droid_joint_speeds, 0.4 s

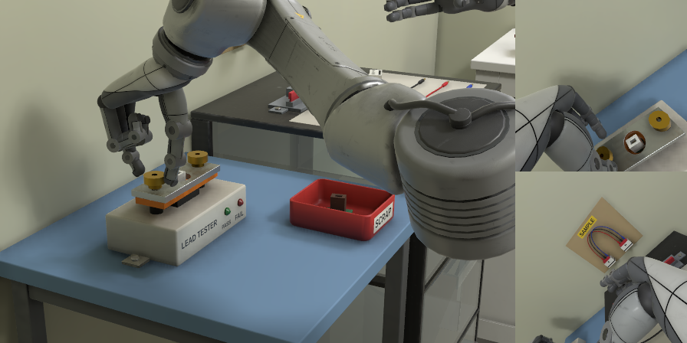R joints 11 43 9 130 61 -53 92, 610 -290 230, 34 93 -11, 92 -35 -14, 104, tips 9 -10 133, 25 112 135, 7 113 135, -11 113 131. L joints 63 38 -45 80 46 -75 40, 821 192 96, -1 0 -100, -99 11 1, 23, tips 13 -19 134, 18 -66 134, 7 -49 69, -11 -46 61. Torso joints 639. Camera 343 1008 443, 36 -86 -35, -92 -38 -1

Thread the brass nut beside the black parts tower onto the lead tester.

[-0.01, 0.00, 0.00, 0.00, 0.01, 0.01, -0.01, 0.00, 0.000, 0.000, 0.000, 0.000, 0.000, 0.000, 0.000, 0.000, 0.000, 0.000, 0.000, 0.000, -0.05, 0.11, 0.00, 0.11, 0.04, 0.01, 0.01, 0.87, 0.001, -0.015, -0.001, -0.001, -0.004, 0.001, 0.000, 0.001, 0.004, 0.000, 0.001, 0.004, 0.002]
